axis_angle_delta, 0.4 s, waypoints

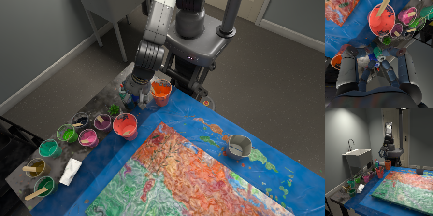R 470 65 1095, 19 -31 -93, 0 -95 32, 32, tips 0 -26 121, 20 0 120, 0 20 120, -20 0 120. Camera 672 403 1687, -34 -33 -88, -62 78 -5

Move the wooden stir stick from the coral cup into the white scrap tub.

position: 6.8 6.6 -2.6; rotation: -0.32 -0.94 -0.10 19.3; gripper: 5.0; thumb: 0.0 -0.6 0.1; index: 1.2 0.0 0.3; middle: 0.0 1.2 0.3; ring: -1.2 0.0 0.3
